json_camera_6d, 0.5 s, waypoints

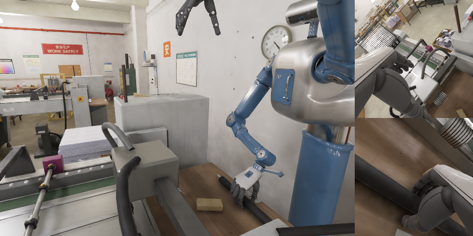R 385 472 1073, 0 96 28, -93 10 -35, 61, tips 21 23 177, 30 106 178, 5 105 178, -18 107 173, -39 110 155. L 93 -376 828, 1 96 27, 100 -2 4, 136, tips 21 16 175, 30 -148 177, 6 -149 178, -18 -150 173, -40 -147 146. Camera 1725, -1 -96 -27
{"right": {"position": [0.385, 0.472, 1.073], "rotation": [0.364, 0.257, -0.895, -0.931, 0.101, -0.350], "gripper": 0.061, "thumb": [0.021, 0.023, 0.177], "index": [0.030, 0.106, 0.178], "middle": [0.005, 0.105, 0.178], "ring": [-0.018, 0.107, 0.173], "little": [-0.039, 0.110, 0.155]}, "left": {"position": [0.093, -0.376, 0.828], "rotation": [-0.043, -0.266, 0.963, 0.999, -0.019, 0.040], "gripper": 0.136, "thumb": [0.021, 0.016, 0.175], "index": [0.030, -0.148, 0.177], "middle": [0.006, -0.149, 0.178], "ring": [-0.018, -0.150, 0.173], "little": [-0.040, -0.147, 0.146]}}

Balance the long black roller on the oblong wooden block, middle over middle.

{"right": {"position": [0.385, 0.474, 1.074], "rotation": [0.364, 0.259, -0.895, -0.931, 0.103, -0.349], "gripper": 0.048, "thumb": [0.021, 0.031, 0.176], "index": [0.030, 0.099, 0.178], "middle": [0.006, 0.098, 0.178], "ring": [-0.018, 0.100, 0.173], "little": [-0.039, 0.104, 0.155]}, "left": {"position": [0.094, -0.377, 0.828], "rotation": [-0.044, -0.265, 0.963, 0.999, -0.018, 0.040], "gripper": 0.136, "thumb": [0.021, 0.016, 0.175], "index": [0.030, -0.148, 0.177], "middle": [0.006, -0.149, 0.178], "ring": [-0.018, -0.150, 0.173], "little": [-0.040, -0.147, 0.146]}}
